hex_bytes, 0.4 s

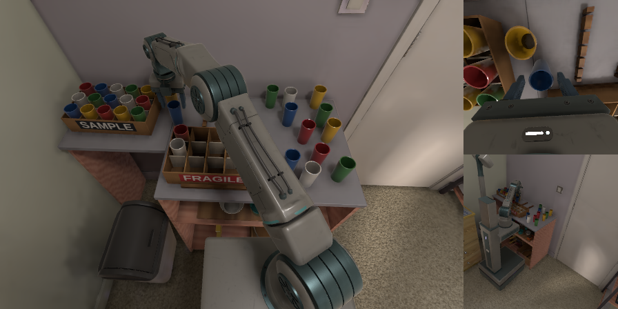R -220 592 657, 0 100 1, 100 0 -4, 68. Base. Head 0 54. Camera 685, 0 81 58, 100 0 0

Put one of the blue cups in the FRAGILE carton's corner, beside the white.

80580B82C80080080062E800800800800800
